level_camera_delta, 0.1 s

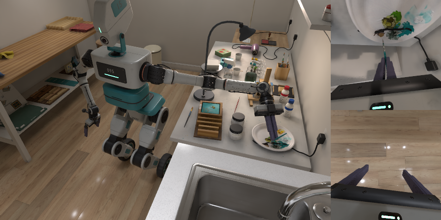R -648 1307 1481, -30 94 16, 48 0 88, 128. L 507 807 835, 5 58 -81, 100 -1 6, 6. Base. Camera 1651, -1 60 80, 100 2 0

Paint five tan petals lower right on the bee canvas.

R500500500 L499511499499498502494 B500500500
